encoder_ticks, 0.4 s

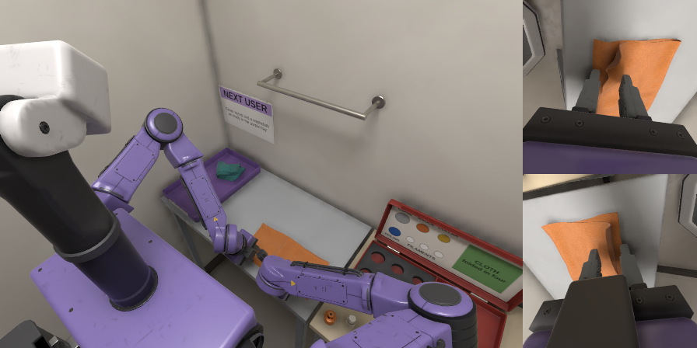R joints 85 34 60 131 12 93 -4, 367 -88 826, 42 -3 -91, -90 6 -42, 31. L joints 111 17 39 131 -116 -65 53, 375 82 826, 42 -3 -91, 91 -7 42, 30. Torso joints 768. Base. Camera 34 -278 1638, 56 48 -68, 60 -80 -7
3012,2438,2736,3539,2181,3109,1999,31,3306,2237,2496,3534,726,1312,2656,30,768,0,0,2048

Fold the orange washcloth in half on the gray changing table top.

3061,2496,2859,3542,2475,3106,1846,40,3421,2302,2554,3529,1082,1394,2333,40,768,0,0,2048
